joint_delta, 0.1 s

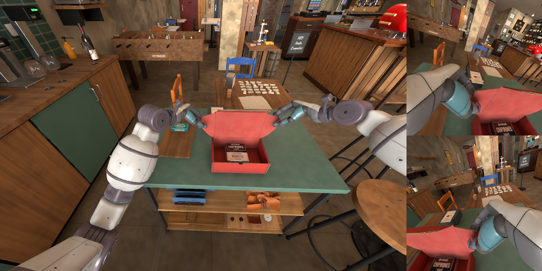R joints 92 54 -69 93 90 -37 41, 837 -161 987, -5 70 -71, 100 8 1, 21, tips 22 36 154, 30 76 155, 6 78 155. L joints 45 21 -4 116 36 -71 57, 765 164 967, 27 -72 -64, -94 -35 0, 8, tips 22 -37 153, 24 -76 155, 9 -55 93. Torso joints 443. Head 15 42. Camera 215 21 1404, 71 18 -68, 25 -97 0

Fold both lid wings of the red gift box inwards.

R495495496502484508513489t500506500i500494500m500495500 L498493493496489507501494t499496500i500506500m499500500
